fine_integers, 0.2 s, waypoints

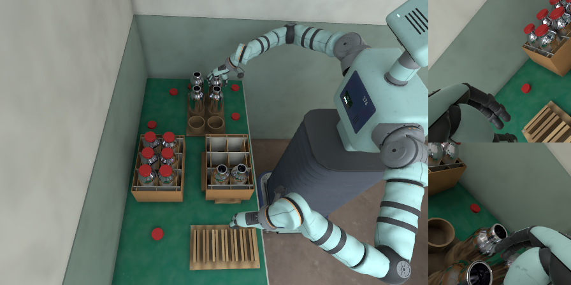R 544 -318 232, 0 0 -100, 99 -10 0, 60, tips 12 3 105, 20 76 106, 5 76 105. L 502 375 312, 0 1 -100, -100 0 0, 16, tips 12 -26 105, 20 -54 105, 5 -54 106. Base. Camera 640 567 1086, -7 -54 -84, -100 3 6
54373,-31787,23182,-23339,-21007,36,6013,1238,307,10473,2037,7573,10564,508,7586,10541,50162,37497,31174,-22124,22200,23,1562,1231,-2551,10488,2006,-5359,10519,536,-5387,10553,0,0,0

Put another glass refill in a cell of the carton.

54484,-31875,22866,-23354,-21028,53,6028,1243,221,10496,2040,7555,10565,507,7610,10545,50189,37534,31150,-22132,22204,19,1519,1246,-2547,10486,2004,-5365,10518,538,-5392,10550,-51,-74,5
